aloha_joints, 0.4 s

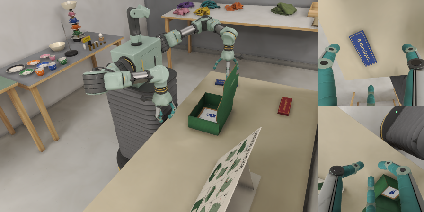R joints 133 57 -125 130 -99 92 124, 361 -269 149, 0 1 -100, -6 100 1, 40, tips 0 -28 146, 24 14 146, -24 14 146. L joints 114 64 -112 107 -113 105 -59, 448 374 116, 0 -1 -100, 40 -91 1, 142, tips 0 85 145, 74 -43 144, -74 -43 144. Torso joints 254. Base. Camera 904 -1035 878, -49 66 -58, 84 54 -8
[1.990, 1.116, -1.955, 1.859, -1.968, 1.828, -1.028, 1.00, 0.000, 0.085, 0.145, 0.074, -0.043, 0.144, -0.074, -0.043, 0.144, 2.313, 0.987, -2.180, 2.277, -1.727, 1.609, 2.161, 0.28, 0.000, -0.028, 0.146, 0.024, 0.014, 0.146, -0.024, 0.014, 0.146, 0.254, 0.000, 0.000, 0.000]

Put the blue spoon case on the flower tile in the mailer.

[2.024, 1.176, -1.999, 1.814, -1.992, 1.850, -1.268, 1.00, 0.000, 0.085, 0.145, 0.075, -0.043, 0.145, -0.074, -0.043, 0.144, 2.312, 0.987, -2.180, 2.275, -1.727, 1.609, 2.159, 0.28, 0.000, -0.029, 0.146, 0.025, 0.014, 0.146, -0.024, 0.014, 0.146, 0.254, 0.000, 0.000, 0.000]
